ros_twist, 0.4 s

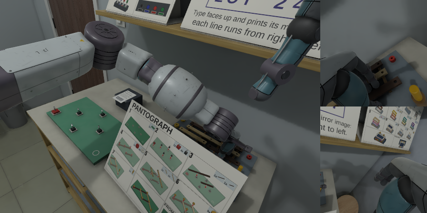R 590 -99 522, 0 -1 -100, 87 -50 0, 119, tips 21 -14 152, 30 130 154, 6 130 155. L 855 96 38, 0 0 -100, -97 -24 0, 30, tips 21 -32 154, 33 -83 155, 9 -84 155. Base. Camera 334 -136 609, 48 66 -58, 83 -56 6

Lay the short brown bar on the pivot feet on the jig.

right_twist: {linear: {x: 0.000, y: 0.000, z: 0.000}, angular: {x: 0.00, y: 0.00, z: 0.00}}
right_gripper: {position: 0.119}
right_thumb: {thumb_x: 0.000, thumb_y: 0.000, thumb_z: 0.000}
right_index: {index_x: 0.000, index_y: 0.000, index_z: 0.000}
right_middle: {middle_x: 0.000, middle_y: 0.000, middle_z: 0.000}
left_twist: {linear: {x: 0.011, y: 0.002, z: -0.008}, angular: {x: 0.00, y: 0.00, z: 0.00}}
left_gripper: {position: 0.030}
left_thumb: {thumb_x: 0.000, thumb_y: 0.000, thumb_z: 0.000}
left_index: {index_x: 0.000, index_y: 0.000, index_z: 0.000}
left_middle: {middle_x: 0.000, middle_y: 0.000, middle_z: 0.000}
cmd_vel: {linear: {x: 0.000, y: 0.000}, angular: {z: 0.000}}
